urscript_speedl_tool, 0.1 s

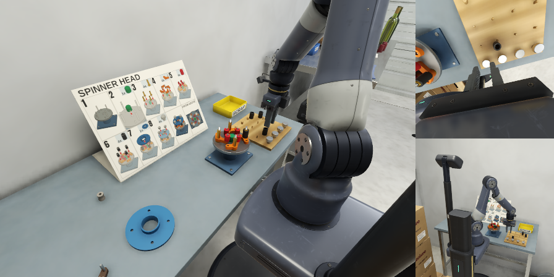R 246 410 666, -1 100 -1, 66 1 75, 26. Base. Camera 1314, 2 60 80, 100 -3 0

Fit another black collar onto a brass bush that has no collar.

speedl(in_tool([0.091, 0.110, 0.090, 0.03, -0.03, 0.80]), a=5)
rq_move(195)
set_base([0.000, 0.000, 0.00])
